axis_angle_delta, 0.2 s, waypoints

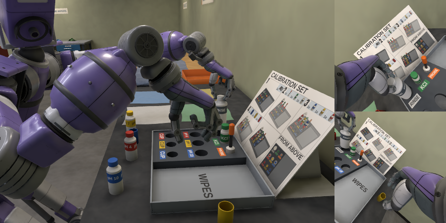R 562 -324 233, 0 0 -100, 99 17 0, 44, tips 15 17 124, 24 76 125, 6 76 125, -10 40 66. L 723 86 187, -1 0 -100, -97 26 1, 19, tips 14 -28 124, 24 -62 126, 6 -63 125, -10 -43 56. Base. Camera 493 -816 480, 3 93 -36, 100 -4 -3

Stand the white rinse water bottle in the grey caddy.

right position: 0.0 0.0 0.0; gripper: 4.3; thumb: 0.0 0.0 0.0; index: 0.0 0.0 0.0; middle: 0.0 0.0 0.0; ring: 0.0 0.0 0.0
left position: 0.3 -0.1 -1.1; rotation: 0.06 -0.95 0.31 0.3; gripper: 0.5; thumb: 0.3 -2.6 -0.9; index: -0.3 1.5 -0.5; middle: 0.0 1.0 -0.4; ring: 0.0 0.0 0.0
base: 0.0 0.0 0.0
